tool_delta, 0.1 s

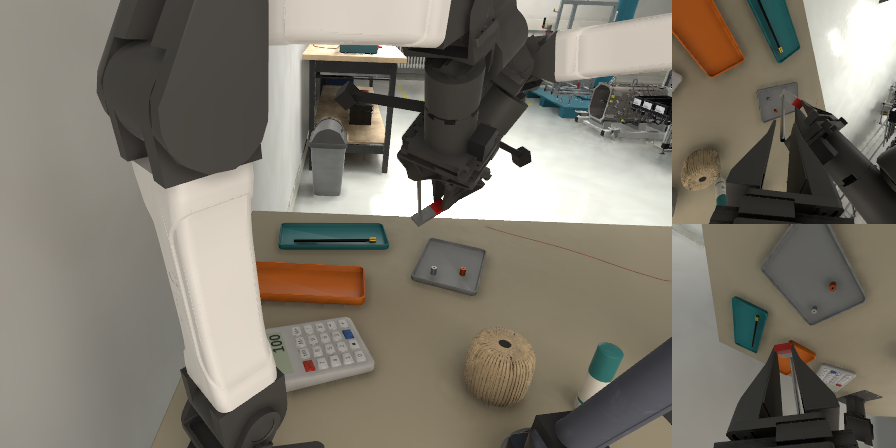R 188 294 649, -44 89 13, 51 37 -78, 19. L 119 207 564, 20 83 52, 56 -53 64, 22. Camera 425, 2 47 88, 100 -3 0

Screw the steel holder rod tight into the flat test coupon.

R500500500500500500490 L496501499500499449500
